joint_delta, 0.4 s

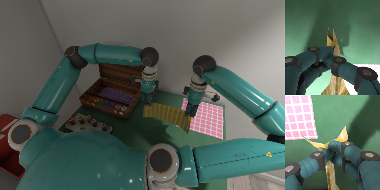R joints 128 106 -65 126 -60 105 63, 366 -316 993, 2 0 -100, -99 15 -2, 0, tips 0 -7 144, 12 2 146, -12 4 146. L joints 150 27 -79 85 -62 92 84, 389 -126 995, 2 0 -100, 99 -15 2, 0, tips 0 -6 141, 12 -7 143, -12 -4 145. Torso joints 334. Base. Camera -78 -223 1479, 71 19 -68, 24 -97 -3

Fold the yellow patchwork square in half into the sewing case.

R554370463451493497586500t500524485i500480489m500480488 L480593502541497523455500t500484489i500511494m500519490 B500500500
